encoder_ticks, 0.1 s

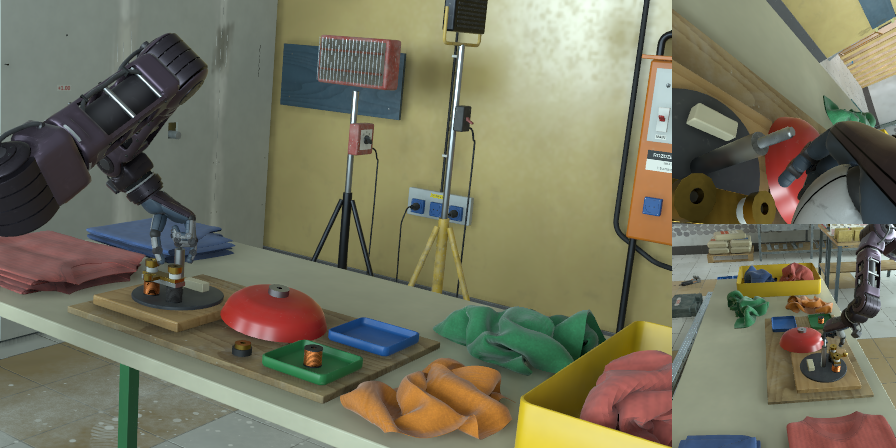R joints 122 4 -133 99 90 -77 114, 500 -51 116, -14 -22 -97, 84 -55 0, 23, tips 13 15 105, 12 64 105, 5 37 63, -9 34 56, -18 33 50. Torso joints 568. Base. Camera -644 -1062 505, 84 51 -20, 53 -84 7
3430,2092,536,3177,3075,1167,3346,23,13,15,105,12,64,105,5,37,63,-9,34,56,-18,33,50,568,0,0,2048

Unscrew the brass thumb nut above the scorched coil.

3428,2091,536,3178,3073,1166,3349,19,13,21,105,12,59,105,5,37,63,-9,34,56,-17,33,50,568,0,0,2048
